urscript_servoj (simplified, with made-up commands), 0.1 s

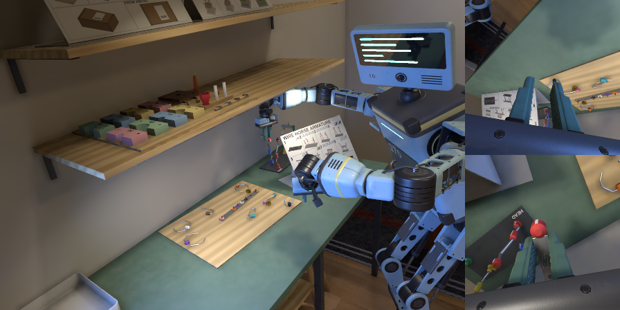R joints 122 58 -96 67 -88 92 -107, 564 -509 232, 2 -3 -100, 90 43 1, 17. L joints 120 43 -99 95 122 -67 125, 504 126 229, -12 -52 -84, 98 -18 -3, 22. Torso joints 439. Base. Camera 766 1221 916, 0 -92 -40, -99 6 -12
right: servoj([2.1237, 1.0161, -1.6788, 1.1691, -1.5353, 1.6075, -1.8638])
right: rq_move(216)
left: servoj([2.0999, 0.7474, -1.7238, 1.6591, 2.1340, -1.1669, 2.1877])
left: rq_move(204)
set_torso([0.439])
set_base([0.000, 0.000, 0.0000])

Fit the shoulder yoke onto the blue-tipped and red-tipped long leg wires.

right: servoj([2.1273, 1.0650, -1.6711, 1.1524, -1.5341, 1.6300, -2.0817])
right: rq_move(255)
